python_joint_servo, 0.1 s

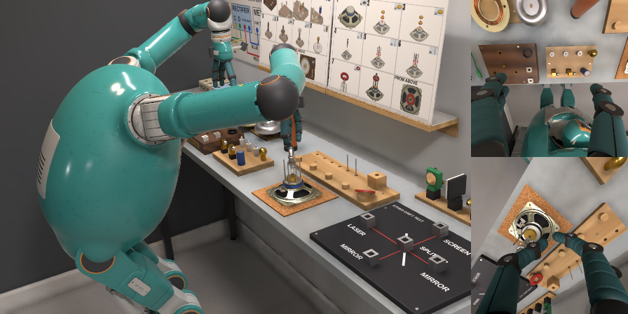R joints 111 85 -69 125 106 -92 18, 409 -236 952, 0 -2 -100, 66 75 -2, 25, tips 0 -11 146, 12 13 147, -12 49 146. L joints 124 60 -60 121 -63 101 3, 361 90 1043, -1 0 -100, 0 -100 0, 126, tips 0 75 145, 12 -74 147, -12 -74 147. Torso joints 396. Base. Camera -201 -1517 1527, 31 87 -39, 92 -37 -10
right.servo_j([1.929, 1.489, -1.201, 2.185, 1.847, -1.607, 0.307])
right.gripper.move(0.025)
right.move_thumb(0.000, -0.011, 0.146)
right.move_index(0.012, 0.013, 0.147)
right.move_middle(-0.012, 0.049, 0.146)
left.servo_j([2.170, 1.053, -1.045, 2.104, -1.095, 1.764, 0.056])
left.gripper.move(0.126)
left.move_thumb(0.000, 0.075, 0.145)
left.move_index(0.012, -0.074, 0.147)
left.move_middle(-0.012, -0.074, 0.147)
torso.move(0.396)
base.move(0.000, 0.000, 0.000)

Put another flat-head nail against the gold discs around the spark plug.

right.servo_j([1.903, 1.433, -1.199, 2.082, 1.805, -1.609, 0.097])
